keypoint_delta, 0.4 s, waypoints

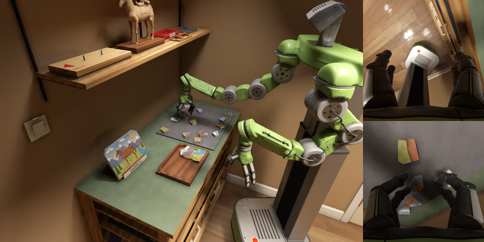R 39 799 1431, -1 100 4, -93 1 -36, 59, tips 18 -37 146, 18 37 147, -18 37 147, -18 -37 147. L 285 771 789, 0 100 0, -50 0 86, 126, tips 18 74 147, 18 -74 147, -18 -74 147, -18 74 147. Base. Camera 1680, 1 52 85, 100 -1 0

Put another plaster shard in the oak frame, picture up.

R502519561496499504500499496t500500501i500500500m500500500r500500500 L500500500 B500500500
